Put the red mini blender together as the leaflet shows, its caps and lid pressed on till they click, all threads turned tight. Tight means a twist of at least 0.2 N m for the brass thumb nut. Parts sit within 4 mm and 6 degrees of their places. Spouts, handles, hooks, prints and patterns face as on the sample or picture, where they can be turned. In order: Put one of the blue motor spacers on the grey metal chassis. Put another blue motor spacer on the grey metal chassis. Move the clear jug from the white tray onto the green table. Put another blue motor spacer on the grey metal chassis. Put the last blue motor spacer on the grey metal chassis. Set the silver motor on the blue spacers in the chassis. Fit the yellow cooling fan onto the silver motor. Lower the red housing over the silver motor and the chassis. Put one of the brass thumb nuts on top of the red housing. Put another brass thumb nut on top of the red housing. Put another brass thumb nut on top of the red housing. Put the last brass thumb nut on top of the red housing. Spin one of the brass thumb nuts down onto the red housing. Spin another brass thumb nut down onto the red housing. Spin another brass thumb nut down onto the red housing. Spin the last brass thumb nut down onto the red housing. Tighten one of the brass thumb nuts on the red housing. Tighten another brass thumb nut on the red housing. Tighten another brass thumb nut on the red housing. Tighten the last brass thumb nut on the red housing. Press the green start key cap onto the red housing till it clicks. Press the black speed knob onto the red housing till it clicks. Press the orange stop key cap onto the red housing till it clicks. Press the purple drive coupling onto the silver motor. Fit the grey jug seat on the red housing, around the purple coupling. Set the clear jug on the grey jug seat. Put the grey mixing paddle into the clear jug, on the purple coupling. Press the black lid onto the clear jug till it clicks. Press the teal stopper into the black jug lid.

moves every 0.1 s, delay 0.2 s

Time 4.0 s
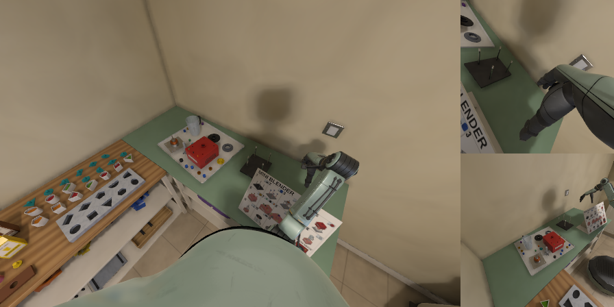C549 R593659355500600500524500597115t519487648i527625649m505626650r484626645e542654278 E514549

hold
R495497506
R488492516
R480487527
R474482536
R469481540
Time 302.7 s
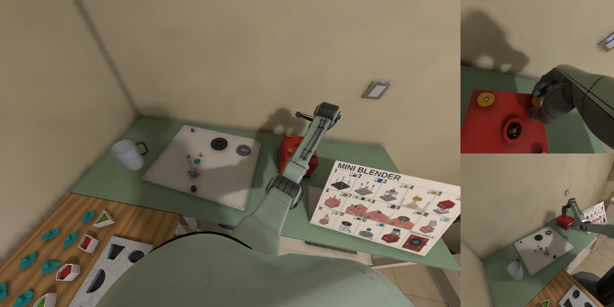C549 R607644400500600500565500576027t520533648i531580650m509579650r486549580e545622311 E471549

Rt501516494i498494497m499491495r500500497
R499501499t503527489i497488495m499485493r500500496
Rt502520493i498490497m499489495
Rt502519494i499489497m500489496r500500497
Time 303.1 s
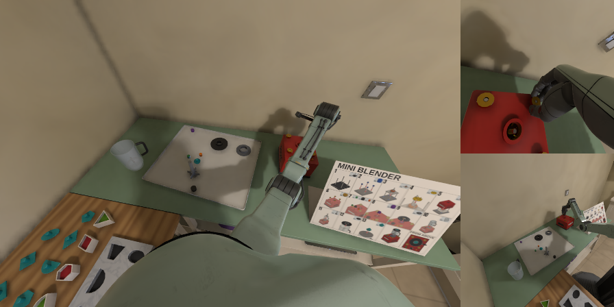C549 R607644400500600500565500576018t520539647i531576649m508575649r486549579e545622311 E471549

Rt502520493m500488496r500500497
R500500500500503500500t503524491i498487496m500486495r500500497
R499500500500516500500t502519494i498490497m499489496r500501497
R499500500499529500500r500501497
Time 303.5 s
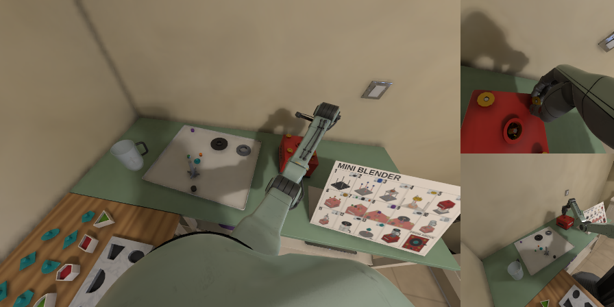C549 R607644400500600500565500576016t520540647i531575649m508575649r486549574e545622311 E471549

R499500501499534500500t504522492i498489496m499487494r500501497
R500500500499536500500t507526490i497488496m499485493r500501497
R500500499500536500500t510529488i497487495m499483492r500501497
R500499499500533499500t512529488r500501498
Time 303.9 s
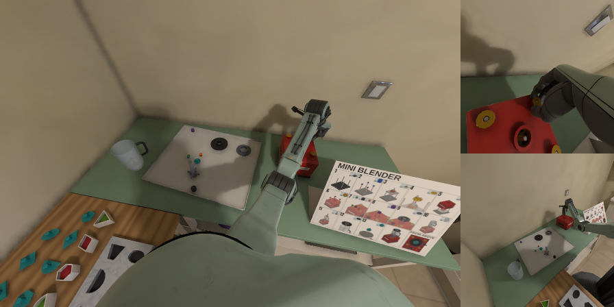C549 R607644400499600500587500549016t514540647i531574649m508576650r486550570e541621315 E471549

R499499499499520499500t514529489r500501499
R499499501499507500500i497485495m500487495
hold
R500499500500501500500t516529489
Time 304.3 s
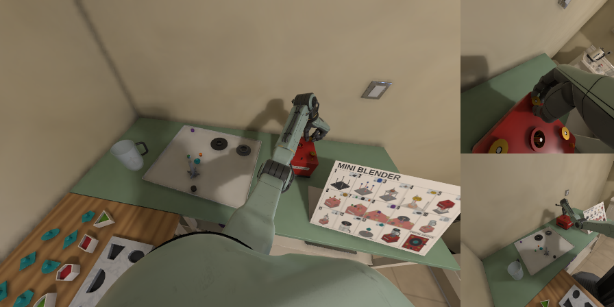C549 R607644400500600500600500508013t512541646i531574649m507572648r486551568e538613322 E471549

R500499501500503500500
R499499501500512500500
R500500502500521500500
R500500502500523500500t517529488i497483493m500488494
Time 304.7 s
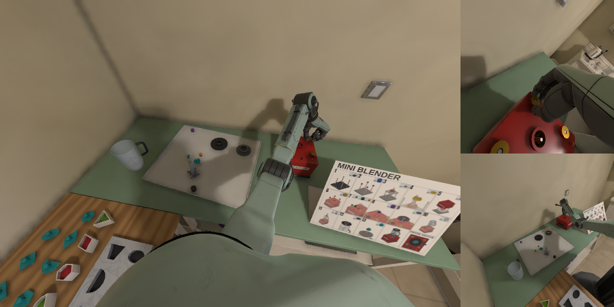C549 R607644400500600500600500506013t513541647i531575649m507571649r486552567e538612322 E471549

R499500501500514500500
hold
R500499501t520530488i496484494
hold
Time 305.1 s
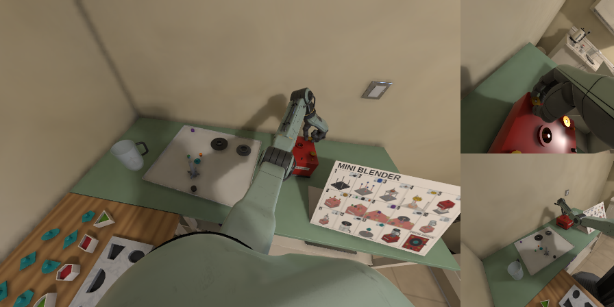C549 R607644400500600500598500480013t512541647i532574649m507572649r486552567e538603327 E471549

Rt514521493i497488496m500492497
Rt504506498i499496499m500497499
Rt499500500i500500499m500501500
Rt500499500i500501500
Ri500501500
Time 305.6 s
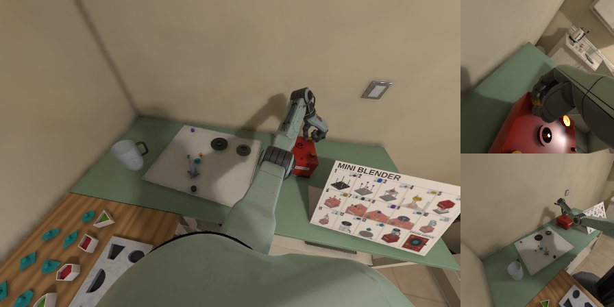C549 R607644400500600500598500479014t512540647i532574649m507572649r486552567e538603327 E471549

Rt502500500i500501500m500501500
Rt502498500i500503500m500503500
Rt504493500i499507500m500507500r500498504
Rt507492501i499507501m501508500r500497507
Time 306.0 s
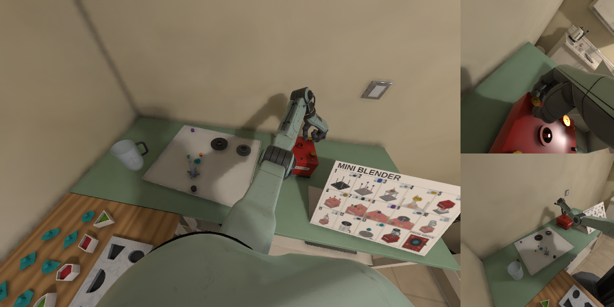C549 R607644401500600500598500479019t512538647i533577649m507575649r486552567e538602327 E471549

Rt505495502i499504501m501505501r501497508
R500499500t503498501i499500500r500499507
R500495500i499498500m501499500r500500505
R499491500500498500500t501500500
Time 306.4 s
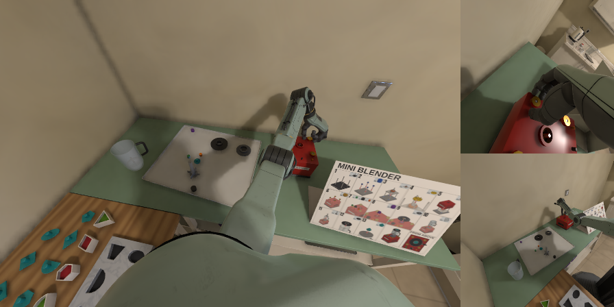C549 R607644401500600500598500479033t518531648i532583650m508582650r487548575e538602327 E471549

R498488500500489500500m500499500r500500502
R498487500500481500500
R497489499500476500500
R495495500500471500500
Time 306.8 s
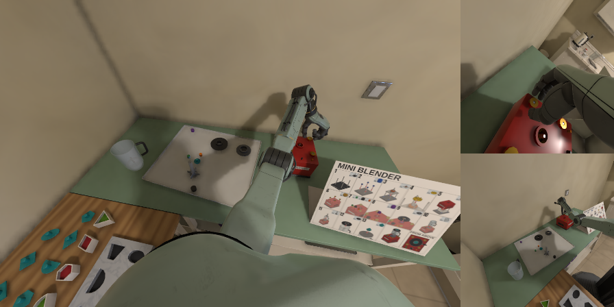C549 R606640401500600500599500490032t519531648i531581650m508581650r486548579e538604326 E471549

R493500501500469500500
R492500501500469500500
R491500501500468501500
R491500502500468501500
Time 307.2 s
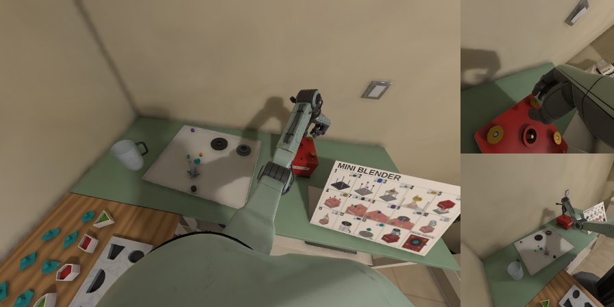C549 R604637401500600500594500533031t519531648i531581650m508581650r486548580e538616320 E471549

R490500502501468501500
R489500502501468501500
R488501501500469501500
R487500502500469501500
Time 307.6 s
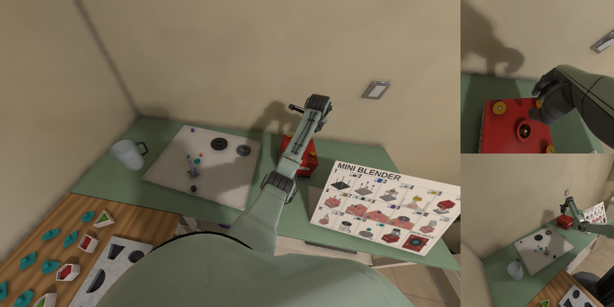C549 R599637402500600500567500574031t519531648i531581650m508581650r486548580e541621314 E471549

R487499503500468501500
R487500503500468501500
R486500502500469501500
R485500502500469501500
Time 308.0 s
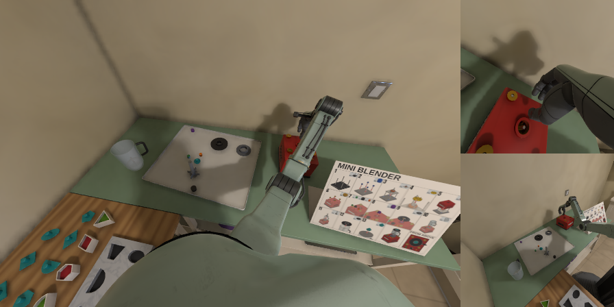C549 R594637403501600500525500597031t519531648i531581650m508581650r486548580e545621312 E471549

R484500502500468501500
R484500503500468501500
R484500503500468501500
R483500503500468501500
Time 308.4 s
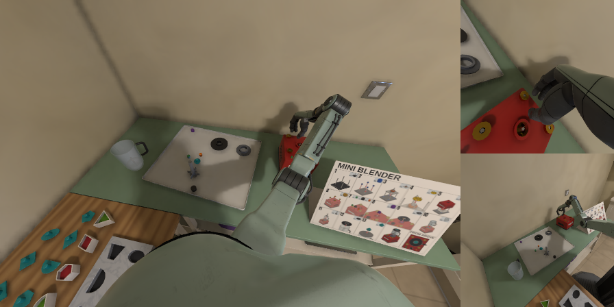C549 R587638404501600500477500597031t519531648i531581650m508581650r486548580e550615313 E471549

R486499502500475501500
R492499501500487501500
hold
hold
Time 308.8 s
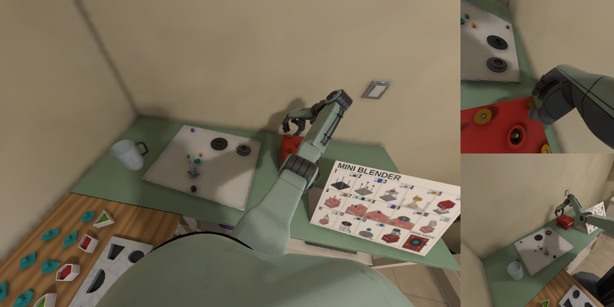C549 R581637405500600500440500580031t519531648i531581650m508581650r486548580e553603317 E471549

hold
R500496500
R500493500
R500498500
R500505499
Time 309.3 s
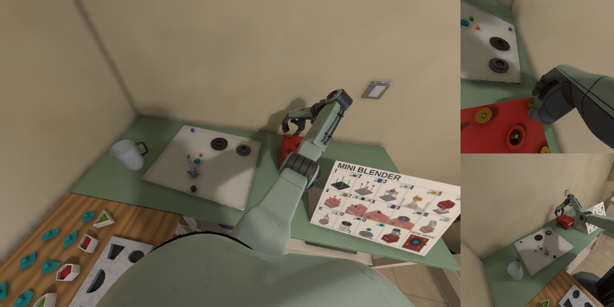C549 R581637405500600500439500579031t519531648i531581650m508581650r486548580e553601318 E471549

R500505500
R500502500
hold
hold
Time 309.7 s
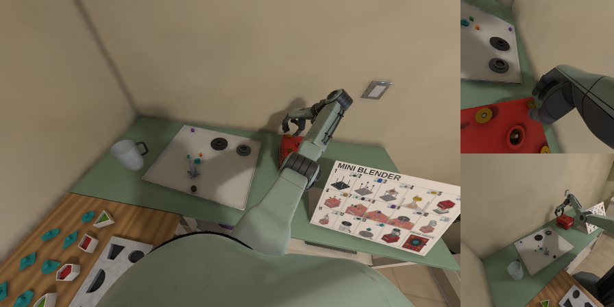C549 R581637405500600500439500579031t519531648i531581650m508581650r486548580e553601318 E471549

R500506500
R499512500
R499515500
R500512500
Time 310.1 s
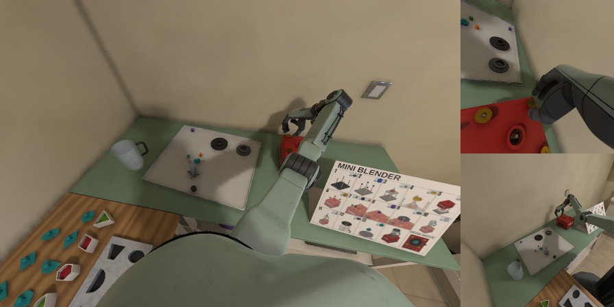C549 R581638405500600500439500579031t519531648i531581650m508581650r486548580e553602318 E471549

R500507500
hold
hold
Rt501501500i500499500m500498500
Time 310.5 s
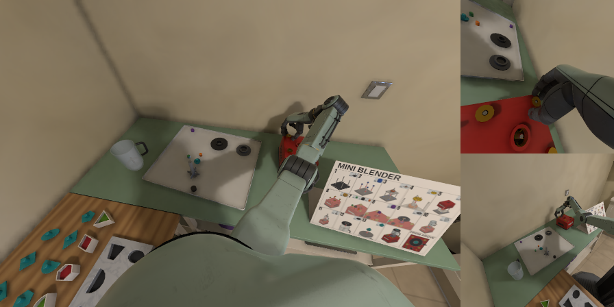C549 R581644405500600500439500579031t519531648i531581650m508581650r486548580e553604317 E471549

Rt500505500i500495500m500495500
Rt500508500i500492500m500492500
Rt500510500i500490500m500490500
Rt500506500i500499500m500499500
Rt501507498i499497499m500497498r500500499
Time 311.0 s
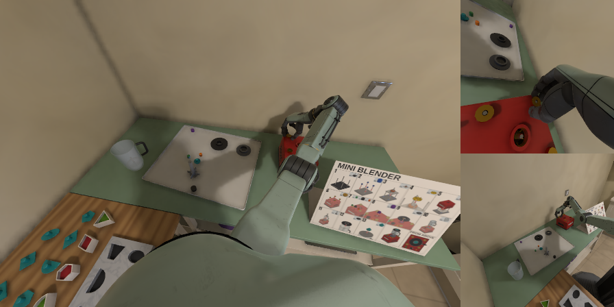C549 R581644405500600500439500579021t519536649i531576650m508576650r486548580e553604317 E471549

Rt502520492i498492496m500491494r500500497
Rt504530487i497484494m499484492r500500496
Rr500500496
Rt504530488i497483494m499483493r500500497
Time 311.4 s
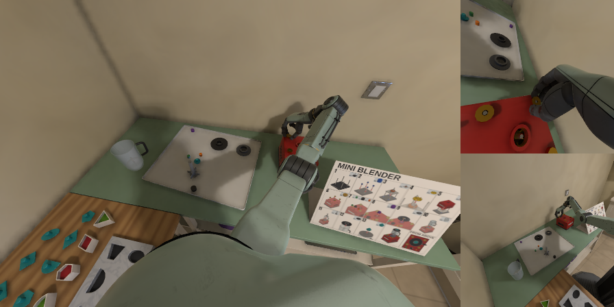C549 R581644405500600500439500579016t519539648i531575650m508575649r486548578e552604317 E471549

R500499500500502500500r500500497
R500499500500510500500r500501497
R500499499500519500500
R499499499500523500500t503530488r500501497
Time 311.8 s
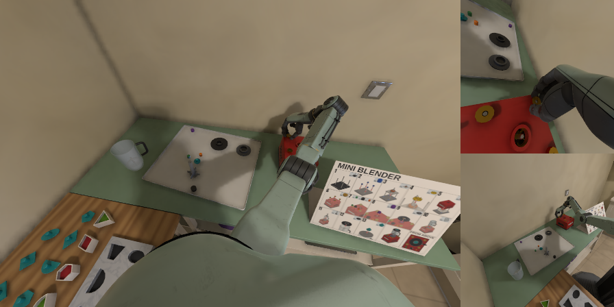C549 R581644405500600500442500581015t520540648i530574649m507573649r486548573e552604317 E471549

R499499499500528500500t502528489i498484495m500485494r500501497
R499499499499533500500t503530487i498483494m500484493r500501497
R499499499499536499500r500501498
R499499499500538499500i497484494r500501498
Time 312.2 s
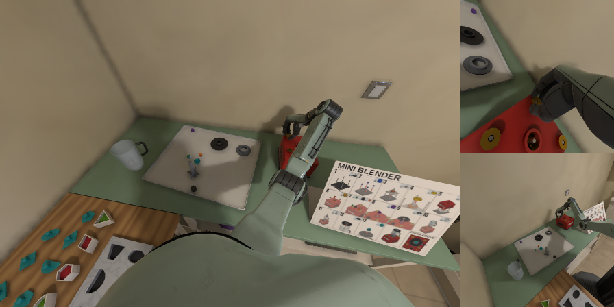C549 R580644405499600500477500597015t520540648i531574650m508574650r486550570e547618313 E471549

R499499499500528500500r500501499
R499499500500512500500
hold
hold
